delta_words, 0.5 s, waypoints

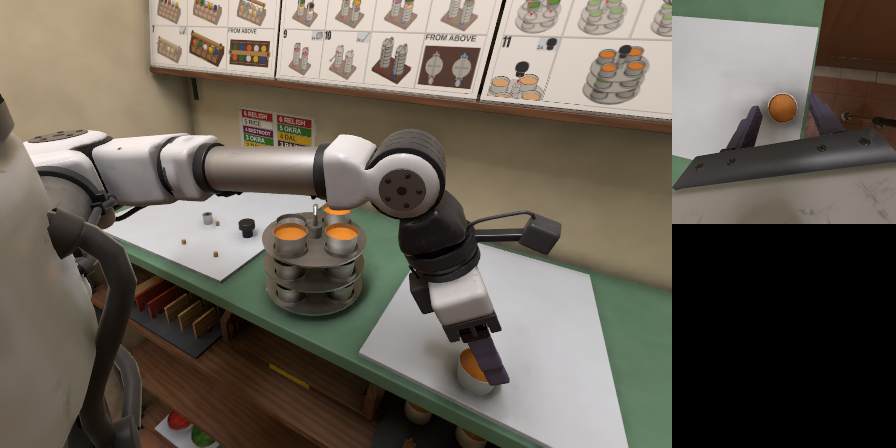R 184 283 254, 52 85 -8, -15 0 -99, 66. Camera 364, 2 48 88, 100 -5 0

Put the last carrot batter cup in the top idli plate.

R right 6 down 40 away 6 tipaway 0
